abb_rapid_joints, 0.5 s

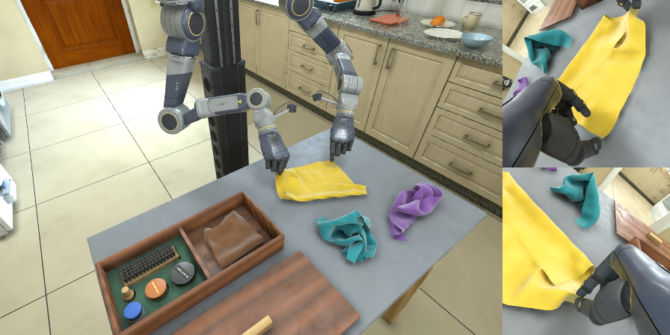R joints 67 16 -110 109 -18 -80 57, 416 -91 53, 5 -1 -100, 98 -18 5, 0, tips 14 34 124, 17 47 124, 7 45 63, -10 43 56, -22 42 51. L joints 70 45 -104 100 52 -51 -15, 434 131 40, 0 -1 -100, -66 75 -1, 19, tips 14 -23 124, 16 -70 126, 6 -44 74, -10 -41 64, -22 -39 59. Torso joints 635. Base. Camera 954 -519 654, -65 39 -65, 53 85 -3
T_ROB_R: MoveAbsJ [67.3,16.4,-110.4,108.9,-17.6,-80.1,56.8], vmax, fine, tool0;
T_ROB_R: g_MoveTo 0.0;
T_ROB_R: Set_thumb [13.8,34.1,124.3];
T_ROB_R: Set_index [17.4,46.8,124.2];
T_ROB_R: Set_middle [6.6,45.1,62.5];
T_ROB_R: Set_ring [-10.1,43.2,55.7];
T_ROB_R: Set_little [-21.7,41.7,51.1];
T_ROB_L: MoveAbsJ [70.0,44.7,-103.9,99.8,52.4,-50.8,-15.1], vmax, fine, tool0;
T_ROB_L: g_MoveTo 19.2;
T_ROB_L: Set_thumb [14.4,-22.8,124.2];
T_ROB_L: Set_index [15.8,-70.4,125.7];
T_ROB_L: Set_middle [6.5,-43.8,73.8];
T_ROB_L: Set_ring [-9.7,-40.8,64.3];
T_ROB_L: Set_little [-21.7,-39.0,59.2];
Set_torso [635.3];
Set_base [0.0,0.0,0.0];

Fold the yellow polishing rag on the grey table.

T_ROB_R: MoveAbsJ [67.2,16.3,-110.3,109.0,-17.7,-80.2,56.7], vmax, fine, tool0;
T_ROB_R: Set_thumb [16.6,51.8,118.4];
T_ROB_R: Set_index [20.4,30.3,116.1];
T_ROB_R: Set_middle [6.6,44.6,62.9];
T_ROB_R: Set_ring [-10.0,42.8,55.7];
T_ROB_R: Set_little [-21.3,41.5,51.3];
T_ROB_L: MoveAbsJ [67.6,46.7,-103.6,97.6,56.5,-51.1,-19.0], vmax, fine, tool0;
T_ROB_L: g_MoveTo 18.2;
T_ROB_L: Set_thumb [14.4,-23.1,124.3];
T_ROB_L: Set_index [14.8,-70.3,125.5];
T_ROB_L: Set_middle [6.5,-43.7,74.6];
T_ROB_L: Set_ring [-9.7,-40.8,66.0];
T_ROB_L: Set_little [-21.1,-39.0,59.0];
Set_base [0.1,0.2,0.0];
